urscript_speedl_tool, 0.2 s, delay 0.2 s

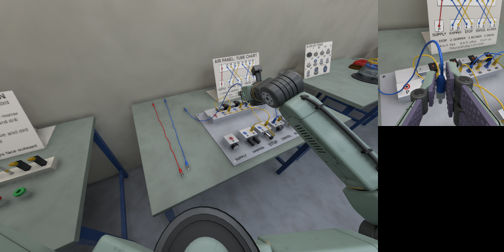R 241 281 503, 4 51 86, 99 -15 4, 12. Base. Camera 1354, 0 69 72, 100 0 0

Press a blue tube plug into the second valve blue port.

speedl(in_tool([-0.012, 0.077, 0.233, 0.01, 0.51, 0.17]), a=5)
rq_move(255)
set_base([0.000, 0.000, 0.00])
